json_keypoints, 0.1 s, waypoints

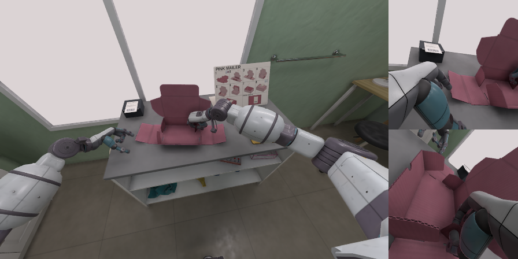R 747 -98 30, 26 -3 -97, 48 87 10, 0, tips 25 44 132, 29 63 134, 9 57 75. L 666 289 54, -3 -73 -68, -100 3 1, 60, tips 22 -3 153, 21 -113 155, 8 -54 93. Base. Head -8 49. Camera 202 -11 635, 65 -9 -75, -14 -99 0
{"right": {"points": [716.1, -94.5, 146.1, 742.5, -106.4, 29.3, 752.1, -89.0, 31.4], "thumb": [25.4, 43.6, 132.3], "index": [29.5, 62.6, 134.2], "middle": [8.5, 56.6, 74.9]}, "left": {"points": [669.3, 376.6, 135.9, 625.4, 289.8, 55.0, 705.6, 287.3, 54.0], "thumb": [21.5, -3.1, 153.2], "index": [21.0, -113.2, 154.8], "middle": [8.4, -54.2, 92.7]}, "base": [0.0, 0.0, 0.000], "head": [-0.138, 0.851]}

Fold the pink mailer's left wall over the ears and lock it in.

{"right": {"points": [717.4, -97.1, 134.1, 743.2, -107.4, 17.0, 752.7, -89.9, 19.2], "thumb": [25.8, 58.2, 125.6], "index": [30.2, 51.5, 127.1], "middle": [8.6, 55.5, 78.8]}, "left": {"points": [688.2, 379.0, 113.8, 643.8, 292.1, 33.5, 723.6, 289.4, 31.9], "thumb": [21.6, -3.2, 153.3], "index": [21.6, -113.8, 154.9], "middle": [8.7, -54.0, 92.6]}, "base": [-0.1, -0.1, 0.000]}
